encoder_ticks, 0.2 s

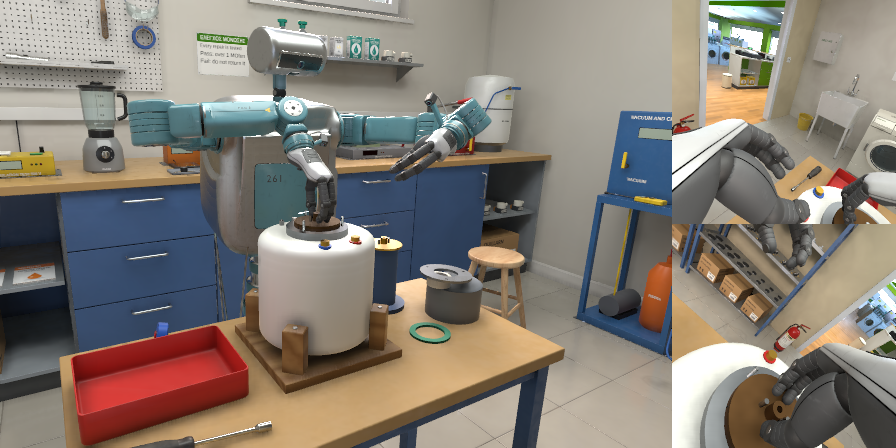R joints 108 35 -88 116 61 -87 81, 522 -107 1006, 0 0 -100, 100 -1 0, 29, tips 15 25 124, 24 69 126, 6 69 125. L joints 102 24 -81 56 135 -57 11, 625 16 1107, -41 -71 -58, -87 50 0, 36, tips 15 -21 125, 24 -72 125, 6 -72 125. Torso joints 250. Base. Camera 1374 -579 1243, -83 50 -26, 51 86 3
3274,2449,1042,3363,2747,1061,2973,29,15,25,124,24,69,126,6,69,125,3214,2318,1125,2685,3581,1399,2171,36,15,-21,125,24,-72,125,6,-72,125,250,0,0,2048

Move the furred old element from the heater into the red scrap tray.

3274,2449,1043,3363,2747,1061,2973,21,15,30,124,24,63,126,6,64,125,3214,2318,1125,2686,3581,1399,2170,36,16,-22,125,24,-72,125,6,-73,125,250,0,0,2048
